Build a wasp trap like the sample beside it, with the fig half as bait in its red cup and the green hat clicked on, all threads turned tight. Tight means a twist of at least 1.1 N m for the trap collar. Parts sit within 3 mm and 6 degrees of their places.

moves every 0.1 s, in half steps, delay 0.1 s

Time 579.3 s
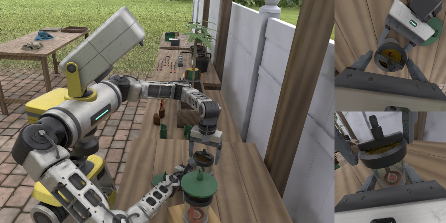C527 R544675466566525571574500432071e470646368 L542661464500600500409500541094e521616532

L500500500500500500460
L500500500500500500490
L500500500500500500490
L500500500500500500490
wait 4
L500500500500526500500
L500500500500554500500
L500502500500578500500
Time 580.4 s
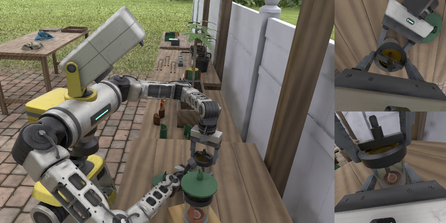C527 R544675466566525571573500432071e470646368 L542661464500600500416500553081e521616532

L500502500500596500500e502488500
L500502500500604500500
L500502500500606500500
L500502500500606500500
L500502500500606502500
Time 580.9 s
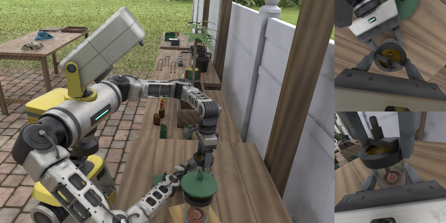C527 R544675466566525571573500432071e470646368 L542661464500600500492500600081e522614533

L500502500500606502500
L500502500500606500500
L500502500500606500500e500492504
L500502500500606502500
L500502502500606502500
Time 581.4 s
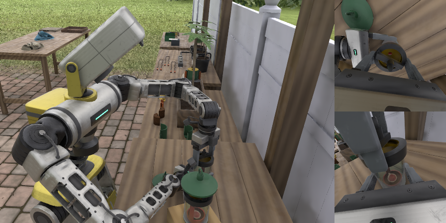C527 R544675466566525571573500432071e470646368 L542661464500600500580500559081e522614533

L500502502500608500500
L500502502500608500500
L500502500502606500500e502492498
L500502500502606500500
L500502502500606500500
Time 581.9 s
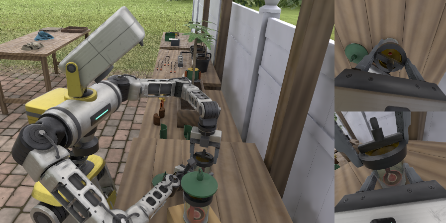C527 R544675466566525571573500432071e470646368 L542661464500600500593500463081e522613533

L500502502500606500500
L500502500502606500500
L500502500502606500500
L502502500500606500500e502490498
L502502500500606500500
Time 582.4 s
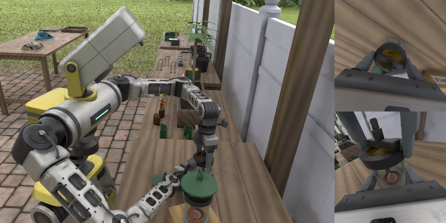C527 R544675466566525571573500432071e470646368 L541661464500600500527500404081e522612533

L502502500502606500500
L500502500500608500500
L500502500500604500500
L500502500500586500500
L500502500500564500513
